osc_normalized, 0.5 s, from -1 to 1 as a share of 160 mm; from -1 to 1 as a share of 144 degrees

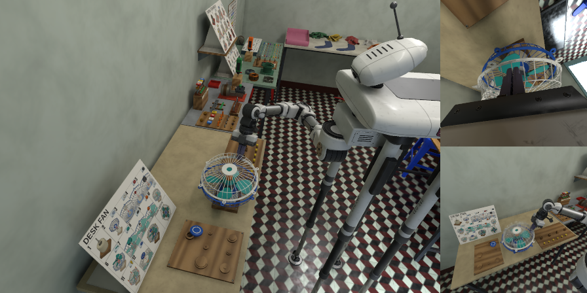R 619 -78 185, 16 37 -91, -91 42 1, 2. Base. Camera 732 970 1044, -1 -79 -61, -100 -2 5

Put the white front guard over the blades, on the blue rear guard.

[-0.031, 0.019, -0.090, -0.001, 0.001, -0.001, 0.99, 0.000, 0.000, 0.000]
